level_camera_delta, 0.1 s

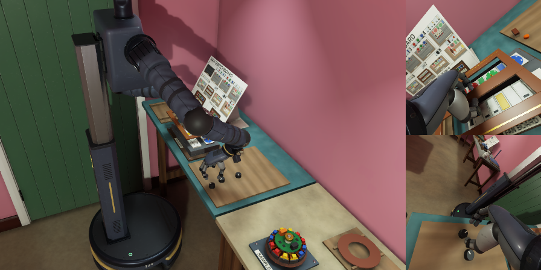R 72 983 1107, 0 100 0, -100 0 5, 36, tips 15 21 124, 23 72 126, 6 72 125, -10 40 66, -21 39 60. L -33 972 1508, 0 100 0, -91 0 -42, 12, tips 17 -28 107, 17 -64 108, 6 -45 63, -10 -42 56, -22 -42 51. Base. Camera 1853, 2 57 82, 100 -3 0

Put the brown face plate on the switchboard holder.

R500500500t500500500i500500500m500501500r500500500l500500500 L518506466499500500488t500493496i501509496m500501500r500501501l500500500 B500500500
